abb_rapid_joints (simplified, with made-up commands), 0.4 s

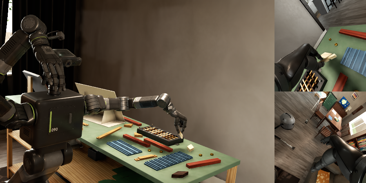R joints 136 44 -69 80 -91 115 -143, 421 -272 1362, 0 0 -100, 100 0 0, 96, tips 15 -12 123, 21 106 124, 4 106 125, -13 107 122, -28 104 102. L joints 128 107 -109 98 55 -74 43, 343 689 983, 5 5 -100, -62 -78 -7, 0, tips 15 -36 125, 16 -54 126, 6 -43 71, -10 -41 63, -22 -39 57. Torso joints 265. Base. Camera 1371 -877 1572, -66 73 -19, 73 68 7
T_ROB_R: MoveAbsJ [135.6,43.8,-68.7,79.8,-90.6,115.1,-143.4], v10, fine, tool0;
T_ROB_R: g_MoveTo 96.0;
T_ROB_R: Set_thumb [14.9,-12.1,123.0];
T_ROB_R: Set_index [21.1,105.7,124.2];
T_ROB_R: Set_middle [3.9,106.3,125.3];
T_ROB_R: Set_ring [-12.5,106.7,121.6];
T_ROB_R: Set_little [-28.2,104.4,102.2];
T_ROB_L: MoveAbsJ [128.0,106.6,-109.3,97.5,54.7,-73.8,43.1], v10, fine, tool0;
T_ROB_L: g_MoveTo 0.0;
T_ROB_L: Set_thumb [14.8,-35.7,124.8];
T_ROB_L: Set_index [16.2,-54.3,125.9];
T_ROB_L: Set_middle [6.2,-43.3,70.9];
T_ROB_L: Set_ring [-10.1,-40.5,63.0];
T_ROB_L: Set_little [-21.7,-39.2,57.0];
Set_torso [265.3];
Set_base [0.0,0.0,0.0];

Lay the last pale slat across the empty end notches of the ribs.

T_ROB_R: MoveAbsJ [135.8,43.6,-68.7,79.5,-90.6,115.2,-143.5], v10, fine, tool0;
T_ROB_R: Set_thumb [14.9,-12.0,123.1];
T_ROB_L: MoveAbsJ [129.7,113.1,-103.8,91.6,68.1,-69.4,12.4], v150, fine, tool0;
T_ROB_L: Set_thumb [15.0,-39.0,124.5];
T_ROB_L: Set_index [16.4,-50.8,125.0];
T_ROB_L: Set_middle [6.1,-43.3,71.4];
T_ROB_L: Set_ring [-10.2,-40.6,63.4];
T_ROB_L: Set_little [-21.3,-39.2,57.7];
Set_torso [264.3];
